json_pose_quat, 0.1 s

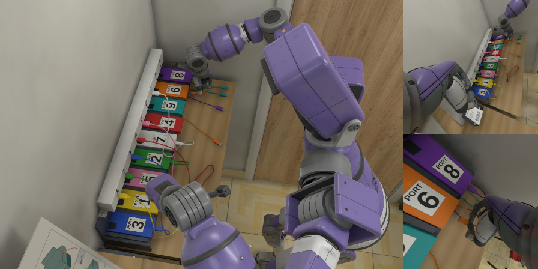R 429 -407 909, -13 44 -89, -11 -90 -42, 0, tips 18 38 107, 21 52 109, 7 45 63, -10 43 56. L 391 234 1264, 0 0 -100, -71 70 0, 5, tips 17 -32 106, 18 -62 108, 6 -43 74, -10 -41 66. Base. Camera 256 595 2078, 10 -57 -82, -98 -17 0
{"right": {"position": [0.429, -0.407, 0.909], "rotation": [0.221, -0.971, 0.041, 0.078], "gripper": 0.000, "thumb": [0.018, 0.038, 0.107], "index": [0.021, 0.052, 0.109], "middle": [0.007, 0.045, 0.063], "ring": [-0.010, 0.043, 0.056]}, "left": {"position": [0.391, 0.234, 1.264], "rotation": [0.002, 0.385, -0.923, 0.000], "gripper": 0.005, "thumb": [0.017, -0.032, 0.106], "index": [0.018, -0.062, 0.108], "middle": [0.006, -0.043, 0.074], "ring": [-0.010, -0.041, 0.066]}, "base": [0.000, 0.000, 0.000]}

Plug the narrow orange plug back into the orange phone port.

{"right": {"position": [0.433, -0.407, 0.910], "rotation": [0.212, -0.971, 0.062, 0.089], "thumb": [0.019, 0.046, 0.103], "index": [0.021, 0.046, 0.104], "ring": [-0.010, 0.043, 0.057]}, "left": {"position": [0.391, 0.233, 1.263], "thumb": [0.018, -0.032, 0.107], "index": [0.017, -0.061, 0.107]}}
